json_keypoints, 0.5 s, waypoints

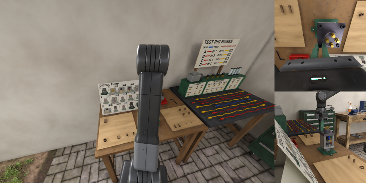R 532 -56 163, 0 0 -100, -45 89 0, 12. Base. Camera -80 11 700, 83 11 -55, 13 -99 0
{"arm": {"points": [532.1, -56.7, 283.3, 539.7, -70.7, 163.3, 525.2, -42.2, 163.3]}, "base": [0.0, 0.0, 0.000]}

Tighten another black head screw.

{"arm": {"points": [532.4, -57.0, 283.3, 544.1, -77.2, 163.3, 521.0, -36.2, 163.4]}, "base": [-0.1, 0.1, 0.000]}
